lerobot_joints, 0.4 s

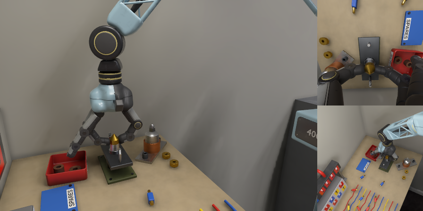R joints 41 35 19 107 -17 40 -17, 635 -276 78, 1 0 -100, 100 8 1, 19, tips 0 -23 157, 30 113 166, 0 19 159, -30 107 171. Torso joints 503. Camera 666 325 368, -25 -92 -29, -97 26 0
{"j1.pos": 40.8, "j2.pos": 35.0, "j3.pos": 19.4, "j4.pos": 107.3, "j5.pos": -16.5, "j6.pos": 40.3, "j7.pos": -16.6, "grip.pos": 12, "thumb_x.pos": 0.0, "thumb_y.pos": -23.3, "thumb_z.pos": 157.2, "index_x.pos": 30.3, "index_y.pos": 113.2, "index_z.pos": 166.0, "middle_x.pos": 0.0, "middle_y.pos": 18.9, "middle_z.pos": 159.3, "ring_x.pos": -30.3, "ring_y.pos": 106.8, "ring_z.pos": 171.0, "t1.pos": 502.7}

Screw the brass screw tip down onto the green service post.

{"j1.pos": 37.6, "j2.pos": 34.3, "j3.pos": 15.2, "j4.pos": 107.3, "j5.pos": -12.7, "j6.pos": 39.8, "j7.pos": 0.4, "grip.pos": 2, "thumb_x.pos": 0.0, "thumb_y.pos": -1.4, "thumb_z.pos": 144.5, "index_x.pos": 30.3, "index_y.pos": 99.9, "index_z.pos": 174.4, "middle_x.pos": 0.0, "middle_y.pos": -14.7, "middle_z.pos": 136.8, "ring_x.pos": -30.3, "ring_y.pos": 108.8, "ring_z.pos": 169.3, "t1.pos": 502.5}
